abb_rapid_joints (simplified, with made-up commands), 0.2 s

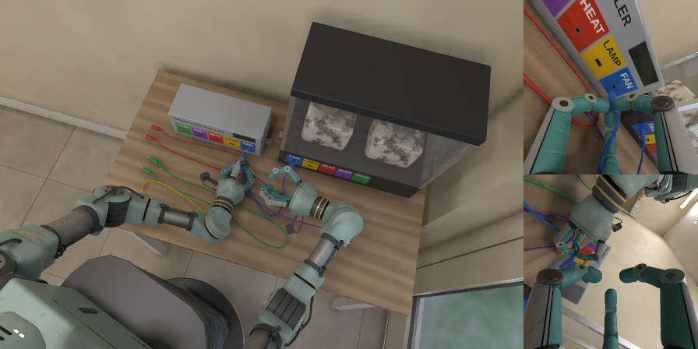R joints 40 5 0 55 125 -119 -46, 566 -31 150, -5 98 -17, -1 17 98, 28, tips 0 -22 132, 19 11 133, -19 11 133. L joints 39 12 -83 77 -10 -96 -48, 618 85 42, 95 24 -19, 18 5 98, 6, tips 0 13 133, 8 -6 133, -9 -6 134. Torso joints 434. Base. Camera 245 -186 1101, 33 17 -93, 54 -84 4
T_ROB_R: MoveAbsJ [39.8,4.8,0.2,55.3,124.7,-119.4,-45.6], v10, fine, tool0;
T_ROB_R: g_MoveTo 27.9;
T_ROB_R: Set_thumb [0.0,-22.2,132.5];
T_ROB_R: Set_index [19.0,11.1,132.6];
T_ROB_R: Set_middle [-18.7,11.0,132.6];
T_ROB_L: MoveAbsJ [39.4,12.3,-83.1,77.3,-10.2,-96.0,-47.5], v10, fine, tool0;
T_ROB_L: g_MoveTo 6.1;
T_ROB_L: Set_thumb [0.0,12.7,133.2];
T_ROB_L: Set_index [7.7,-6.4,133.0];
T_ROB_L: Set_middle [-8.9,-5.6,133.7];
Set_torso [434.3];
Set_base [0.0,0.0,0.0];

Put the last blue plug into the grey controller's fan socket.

T_ROB_R: g_MoveTo 27.6;
T_ROB_R: Set_thumb [0.0,-21.8,132.4];
T_ROB_R: Set_index [18.4,11.4,132.8];
T_ROB_R: Set_middle [-18.4,11.5,132.6];
T_ROB_L: MoveAbsJ [39.8,12.2,-83.3,76.3,-10.3,-95.0,-47.3], v30, fine, tool0;
T_ROB_L: g_MoveTo 0.0;
T_ROB_L: Set_thumb [0.0,-1.2,123.0];
T_ROB_L: Set_index [-8.4,4.7,118.0];
T_ROB_L: Set_middle [9.1,4.9,117.6];
Set_base [-0.1,0.0,0.0];
